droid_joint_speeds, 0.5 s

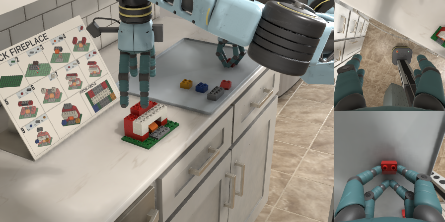R joints 18 102 -71 90 -71 38 5, 248 -600 939, 0 0 -100, -91 42 0, 26, tips 18 -22 130, 19 21 131, -19 5 131, -19 -5 132. L joints 124 61 -108 102 108 -99 130, 452 289 1274, 0 0 -100, 0 -100 0, 112, tips 19 66 131, 19 -66 131, -19 -66 131, -19 66 131. Torso joints 873. Base. Camera 315 1206 1726, 8 -87 -48, -100 -8 -1

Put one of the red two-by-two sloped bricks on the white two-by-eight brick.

[0.03, 0.31, 0.20, 0.41, -0.08, 0.17, 0.27, 0.90, 0.000, 0.000, 0.000, 0.000, 0.000, 0.000, 0.000, 0.000, 0.000, 0.000, 0.000, 0.000, 0.00, 0.00, 0.00, 0.00, 0.00, 0.00, 0.00, 0.00, 0.000, 0.000, 0.000, 0.000, 0.000, 0.000, 0.000, 0.000, 0.000, 0.000, 0.000, 0.000, 0.000, 0.000, 0.000, 0.000]
